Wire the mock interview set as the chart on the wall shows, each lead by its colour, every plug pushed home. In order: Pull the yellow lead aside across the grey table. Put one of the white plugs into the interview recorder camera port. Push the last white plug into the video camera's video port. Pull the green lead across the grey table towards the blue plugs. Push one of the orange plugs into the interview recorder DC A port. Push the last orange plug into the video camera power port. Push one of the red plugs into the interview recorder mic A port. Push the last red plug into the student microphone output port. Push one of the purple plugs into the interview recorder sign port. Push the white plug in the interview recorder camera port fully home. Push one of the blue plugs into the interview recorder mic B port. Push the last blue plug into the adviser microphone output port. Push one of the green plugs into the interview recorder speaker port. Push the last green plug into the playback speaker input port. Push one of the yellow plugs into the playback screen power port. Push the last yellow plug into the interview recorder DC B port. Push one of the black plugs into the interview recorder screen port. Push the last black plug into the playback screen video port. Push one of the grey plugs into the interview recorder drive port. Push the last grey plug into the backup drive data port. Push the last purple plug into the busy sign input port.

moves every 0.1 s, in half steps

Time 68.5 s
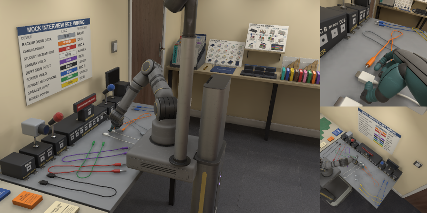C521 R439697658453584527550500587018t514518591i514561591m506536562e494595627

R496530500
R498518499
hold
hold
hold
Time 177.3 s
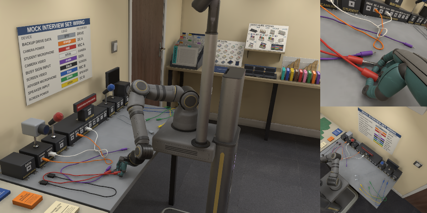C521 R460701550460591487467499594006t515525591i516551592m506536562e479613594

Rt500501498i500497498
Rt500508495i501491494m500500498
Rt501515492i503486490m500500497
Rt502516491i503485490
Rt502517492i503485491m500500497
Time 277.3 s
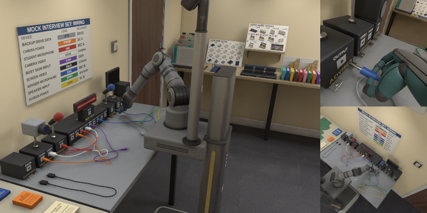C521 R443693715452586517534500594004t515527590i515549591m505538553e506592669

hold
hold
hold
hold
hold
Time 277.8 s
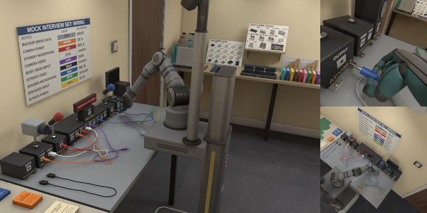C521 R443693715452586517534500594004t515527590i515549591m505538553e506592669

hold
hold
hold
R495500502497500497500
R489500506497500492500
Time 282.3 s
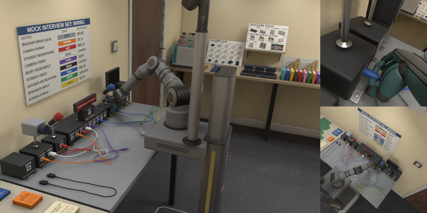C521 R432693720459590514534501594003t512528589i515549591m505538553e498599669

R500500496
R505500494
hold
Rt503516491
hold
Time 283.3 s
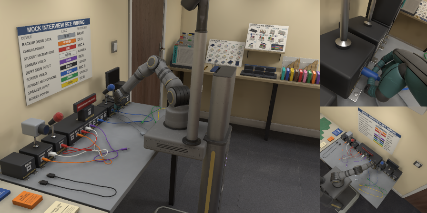C521 R433693719459590514533501594003t514528590i515549591m505538553e499598669

R501500498t501510495i502489494
R502500496t500502499i500498499
Rt500499500i500501500
R502500496t500499500i500501500
Rt500498500i500501500
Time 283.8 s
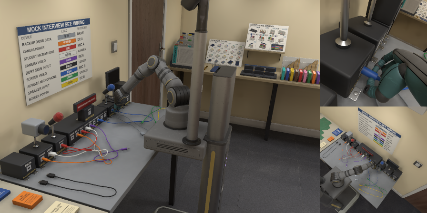C521 R433693719459590514533501594006t514526590i515551592m505538553e499598668

Rt500497500i500501499
Rt500494501i499506499m500499503
Rt500496500i499507499m500500505
Rt500498500m500500505
Ri500501500m500500505
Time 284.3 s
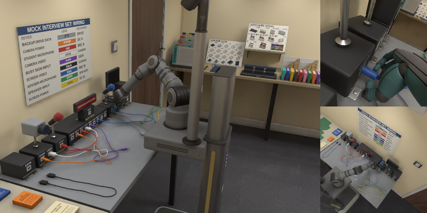C521 R433693719459590514533501594014t514521590i514558591m505537558e499597668

Rm500500504
Rm500499504
R500498500
hold
R503490499m500500501
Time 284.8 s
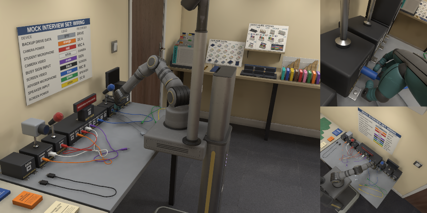C521 R433693719459590514533501594013t514521590i514557591m505536562e499597668

R510472498t501500500
R517448497500494500500
R524428500499478502500
R528420502501460503500
R531428503500446504500
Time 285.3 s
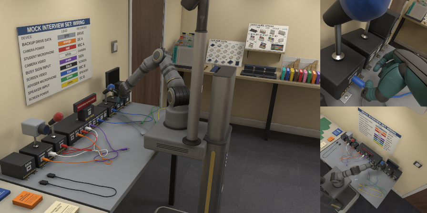C521 R437680718456589508518500598013t514521590i514557591m505536563e506587665

R533446500500438504500
R537462497499434506500
R543476493498434505500
R551486490498434505500
R557492486498434505500
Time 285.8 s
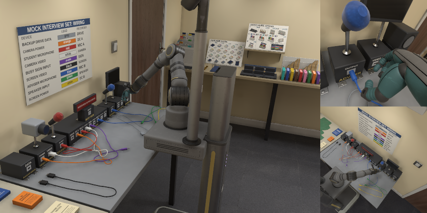C521 R447673716455588484468501595013t514521590i515557591m505536563e524580665

R565494483498432505500
R573498480496432505500e594530516
R578502478496432505500e577530510
R578506478496434505500e559532511
R580512479496434505500e547536512
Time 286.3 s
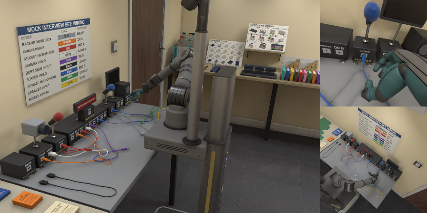C521 R462672711465586463428501570013t514521590i514557591m505536563e544587669

R580522479494436504500e534540517
R579532481494440504500
R569542483495448502500
R558552489497460501500
R543556493497472501500
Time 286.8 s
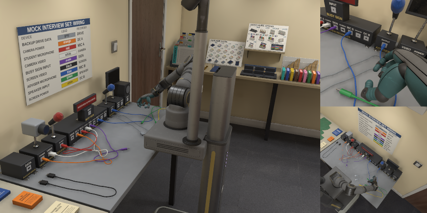C521 R480681706483584449405500531013t514521590i514557591m505536563e550596673

R526552496
R512542497
hold
R498510499
hold
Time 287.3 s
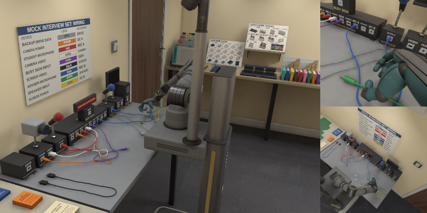C521 R483688706485584447404500527013t514521590i514557591m505536563e551602675

hold
hold
R503502479t500501500
R507506461
R509512447
R509518447
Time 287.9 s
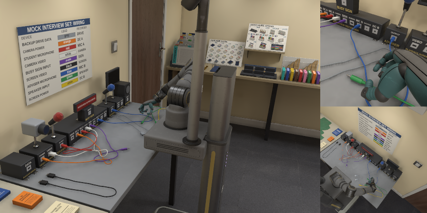C521 R484689700485584447404500527013t515522590i514557591m505536563e553600674

R504532458
R497542472
R485546489
R476540500
R476534505
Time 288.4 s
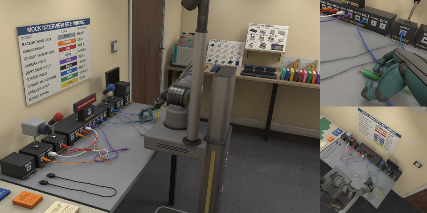C521 R483697694485584447404500527012t515522590i514557591m505536563e554605675

R482528505
hold
hold
R498502499
hold
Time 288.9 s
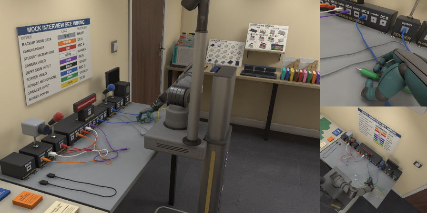C521 R480701695485584447404500527012t515522590i515557591m505536562e552608677

hold
Ri500500501
Rt500504500i500496500
R498500499
Rt500504500i500495500
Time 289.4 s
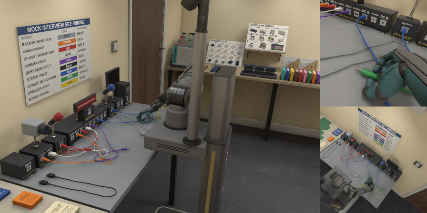C521 R480701695485584447404500527008t515525590i515555592m505536562e552608677

Ri501495500
Rt500502500i501495500
Rt500502500i501495500
R500500500t500502500i500495500
Rt500502500i500494500
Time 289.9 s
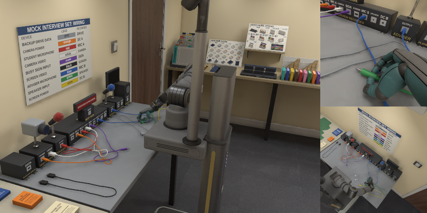C521 R480701695485584447404500527003t515528591i515550593m505536562e552608677

Rt500501499i500495498
Rt501509495i502489493m500500498
Rt502517490i504483488m500500497
Rt502518490i504483488
Rm500500497
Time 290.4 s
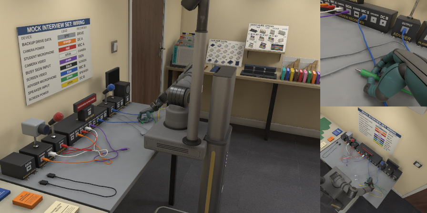C521 R480701695485584447404500527000t515529590i515547591m506536560e552608677

hold
Rm500500497
Ri504483488
hold
Rm500500497
R494488499
R487470501501502498500
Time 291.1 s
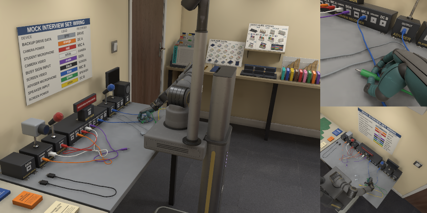C521 R480700695485584447404500527000t514529590i515547592m506536554e552607677

R467450505501510498500t502516491i503484490m500501498
R442438507500524500500t502512494i503488493
R417434509500538500500t501508496i502491495
R400438508502552501500m500501499
R395448503503562499500
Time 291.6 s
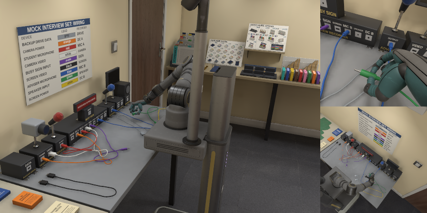C521 R464687697473584453414500551002t514529590i517547592m506538552e548597674

R402460499503566499500t502510495i501489494
R411472493502566501500t502512494i500488493
R420482488502566501500t503514492i502486491
R424488483500568500500t502516491i503485490
R428494481501568498500t503517490i504484489m500500501
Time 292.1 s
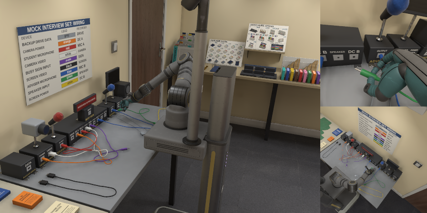C521 R444681696454585473450501587001t514529590i516547592m506538552e542594674

R431498478501568498500t503518489i504483488
R437504474501568498500
R445508471501568498500
R457514470501566498500e403538511
R474520466502562496500e408540505
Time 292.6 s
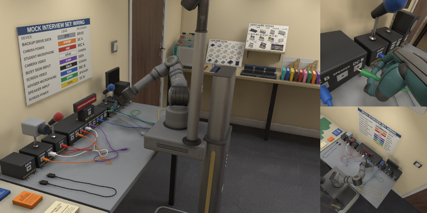C521 R432682691448585497495501600001t514529590i515547592m506538553e524600678

R492528464502558496500e419540501
R503534464501550498500e429538497
R505542469501542498500e436542495
R494540480501528498500e447542496
R479534493t502514492i503487492m500500499
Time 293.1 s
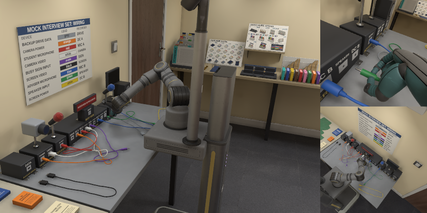C521 R431690684452586516532501595001t514529590i515547592m506538553e508609677

R477522503t502510495i502491495
R485510504t502509496i502492496
hold
R497498501
hold
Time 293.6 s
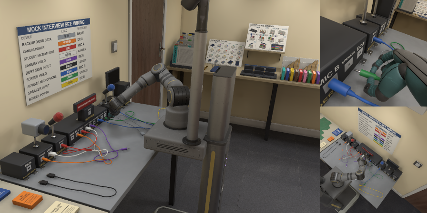C521 R428693685452586517533500594002t514528591i518547592m506538552e505612677

hold
R500500500
hold
R499500502500504500500
R495502506500508500500
R489502510500510500500
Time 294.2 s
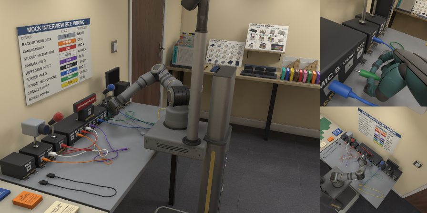C521 R427693685453586518536500593002t514528591i518547592m506538552e504612677

R488504512500510500500
R489502510500508500500
R490502507
R489500504500502500500
R490500502
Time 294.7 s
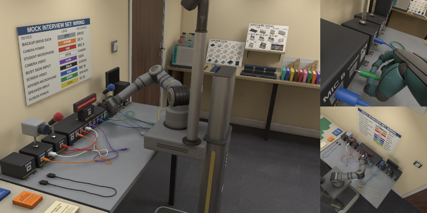C521 R425693687454586520540500592002t514528591i518547592m506538552e501614676

R492498503
hold
hold
Rt504511494i500490493m500500501
Rt504513493i500488492
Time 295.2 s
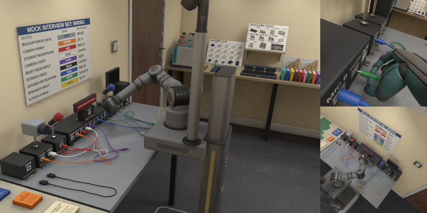C521 R424693687453586520540500592002t514528591i516547592m506538552e501614676

Rt504515491i501487491
Rt504517490i503486491
Rt505519488i504484489
R497498503i503484489
R493496501
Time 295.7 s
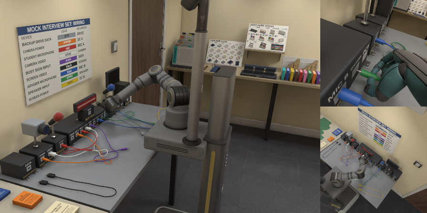C521 R424693687454586520540500592002t514528590i516546592m506538553e501614675

R489496504
R489496504
hold
R494498504
R492498503
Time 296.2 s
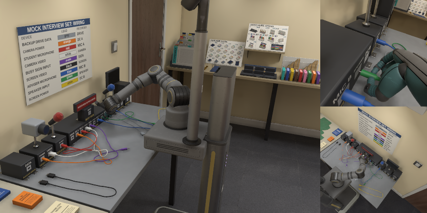C521 R423693687454586520540500592002t514528590i515547592m506538553e500614675

R489498504
R488500503
R485500504
R485500504
R482500505
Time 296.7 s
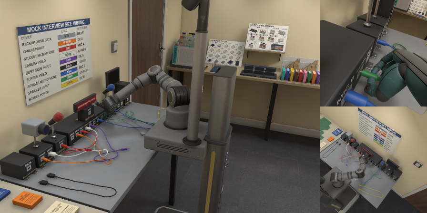C521 R422693688454586520540500592001t514529590i515547592m506538553e499614675

R482500505
R482500505
R483500503
R482500505
Rt504517490i504483488
hold
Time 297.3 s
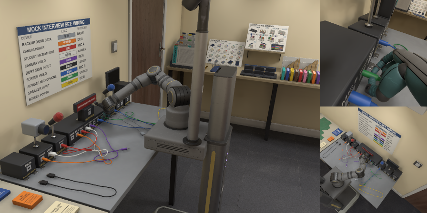C521 R421693688454586520540500591001t512529590i515547592m506538553e498615674

hold
R485500504
hold
R488500501
R496500500
R501500498
R506500496
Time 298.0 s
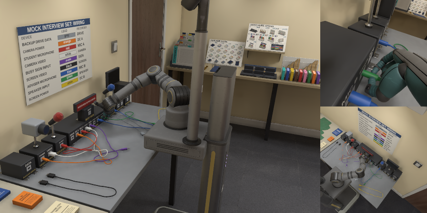C521 R421693688453586520540500591001t513529590i515547592m506538553e498615674

R507500494e508506506
R506500496e505506504
hold
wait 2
R500498500
hold
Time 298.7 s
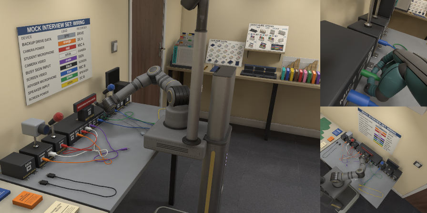C521 R421693687454586520540500592001t514529590i515547592m506538553e499615675

hold
Rt502518489
Rt501516491i503485490
R503500499t500507497i501493497
R505500498t500499500i499500500
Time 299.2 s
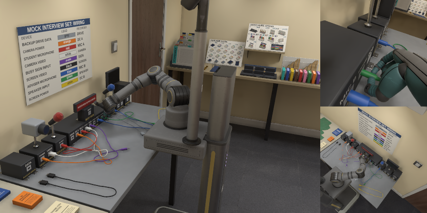C521 R421693687454586520540500592002t514528590i515547592m506538553e499615675

Ri500501500
Rt501498500i500502500
Ri500501499
hold
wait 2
R504498500
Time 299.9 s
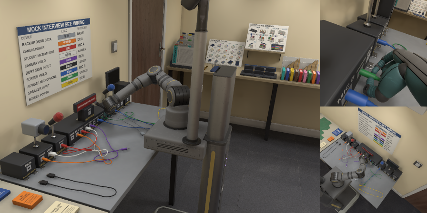C521 R422693687454586520540500592005t515526590i515550592m506538553e499615675

R510498498
R515494496t499499499
R519492493
R520478494t500501500i500501500m500500501
R520462494t500502501m500499504
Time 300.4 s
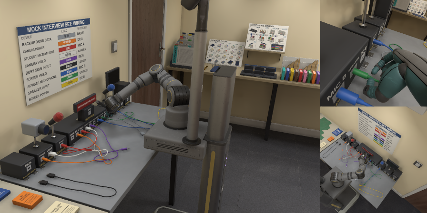C521 R425690686453586520540500592005t514526590i515550592m506538553e502613676

R526446490m500498506
R537436486m500499506e541458506
R556438479m500500505
R571444475
R575454475
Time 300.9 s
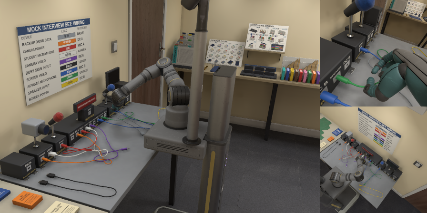C521 R435678682453586520540500592003t514528591i515550592m506537561e512603677

R568460476m500500501e558462498
R555468481
R542474484
R528482491
hold
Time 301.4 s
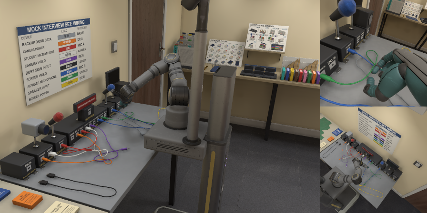C521 R448670678453586520540500592003t514528591i515550592m506537562e522596676

R503498499
hold
hold
hold
B500493500
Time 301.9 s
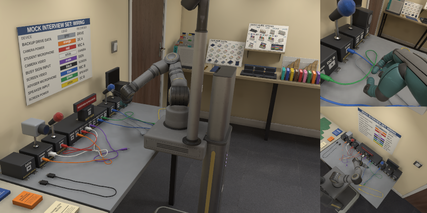C521 R448670678454586520540500592003t514528591i515550592m506537562e522595676

B501479500
B501463501
B500451501
B500446501
B500449501
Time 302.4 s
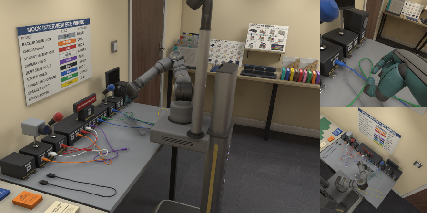C521 R455670698453586520540500592003t514528591i515550592m506537562e529595693

B501459501
B500474500
hold
hold
hold
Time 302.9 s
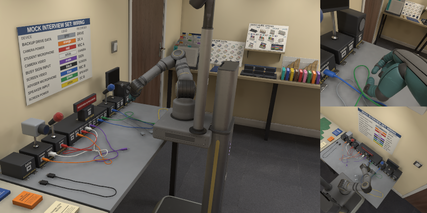C521 R458670706453586520540500592003t514528591i515550592m506537562e532595704

hold
hold
hold
hold
R494500504500492500500t500496500i499505500
R487502505500480500500t500494500i499506499
